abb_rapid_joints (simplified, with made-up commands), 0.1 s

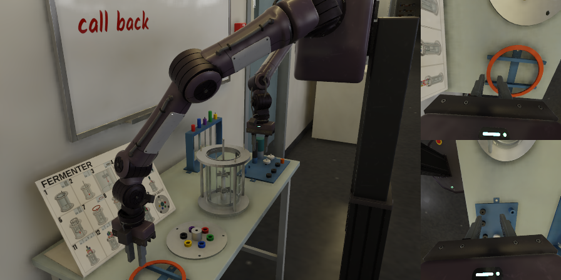R joints 72 55 -125 106 -43 -23 -134, 322 -261 155, 0 0 -100, 100 -1 0, 40. L joints 61 39 -126 45 -32 16 -160, 461 440 63, 0 0 -100, -100 6 0, 28. Torso joints 940. Base. Camera -51 1050 691, 39 -85 -34, -91 -41 -2
T_ROB_R: MoveAbsJ [72.2,55.0,-125.2,106.4,-43.3,-22.5,-134.3], v10, fine, tool0;
T_ROB_R: g_MoveTo 40.3;
T_ROB_L: MoveAbsJ [60.7,39.4,-126.5,45.3,-32.2,15.8,-160.5], v10, fine, tool0;
T_ROB_L: g_MoveTo 28.0;
Set_torso [940.4];
Set_base [0.0,0.0,0.0];

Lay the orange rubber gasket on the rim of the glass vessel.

T_ROB_R: MoveAbsJ [65.3,58.5,-124.7,101.8,-35.4,-22.7,-142.4], v400, fine, tool0;
T_ROB_L: MoveAbsJ [58.3,36.2,-126.9,39.2,-31.3,18.8,-160.9], v300, fine, tool0;
